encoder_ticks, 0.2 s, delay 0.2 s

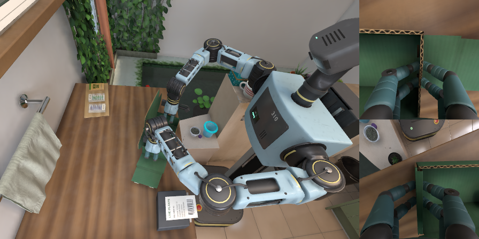R joints 84 50 -100 108 82 -73 -17, 449 -173 37, 3 7 -100, 24 97 7, 2, tips 19 -11 128, 19 8 127, -19 8 127, -19 -11 128. L joints 76 13 -90 72 77 -82 -43, 512 26 20, 1 0 -100, 22 98 0, 0, tips 19 8 128, 19 -4 127, -19 -6 128, -19 6 128. Torso joints 687. Base. Camera 521 400 743, -14 -63 -76, -98 1 18
3001,2614,911,3275,2982,1215,1858,2,19,-11,128,19,8,127,-19,8,127,-19,-11,128,2909,2201,1020,2872,2928,1113,1564,0,19,8,128,19,-4,127,-19,-6,128,-19,6,128,687,0,0,2048

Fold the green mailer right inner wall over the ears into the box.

3000,2610,911,3270,2984,1212,1857,0,19,12,114,19,-24,104,-19,-24,103,-19,27,98,2911,2207,1023,2877,2932,1109,1562,0,19,10,128,19,-6,127,-19,-8,128,-19,9,128,687,0,0,2048
